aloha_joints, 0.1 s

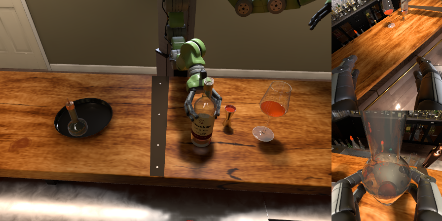R joints 34 11 48 74 29 -91 114, 628 -557 1238, 72 -45 -54, -52 -85 2, 58, tips 19 -39 146, 18 35 146, -18 41 146, -18 -41 147. L joints 23 50 42 35 120 -148 69, 673 224 1346, 27 -75 -60, -95 -12 -28, 126, tips 18 74 147, 18 -74 147, -18 -74 147, -18 74 147. Torso joints 825. Camera 1018 -1071 1851, -56 48 -68, 66 75 -1
[0.394, 0.880, 0.725, 0.603, 2.098, -2.580, 1.202, 1.00, 0.018, 0.074, 0.147, 0.018, -0.074, 0.147, -0.018, -0.074, 0.147, -0.018, 0.074, 0.147, 0.596, 0.186, 0.846, 1.300, 0.504, -1.580, 1.990, 0.46, 0.019, -0.039, 0.146, 0.018, 0.035, 0.146, -0.018, 0.041, 0.146, -0.018, -0.041, 0.147, 0.825]

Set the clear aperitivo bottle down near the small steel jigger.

[0.394, 0.882, 0.724, 0.602, 2.098, -2.580, 1.201, 1.00, 0.018, 0.074, 0.147, 0.018, -0.074, 0.147, -0.018, -0.074, 0.147, -0.018, 0.074, 0.147, 0.596, 0.185, 0.848, 1.300, 0.505, -1.584, 1.992, 0.46, 0.019, -0.039, 0.146, 0.018, 0.036, 0.146, -0.018, 0.042, 0.146, -0.018, -0.042, 0.147, 0.825]
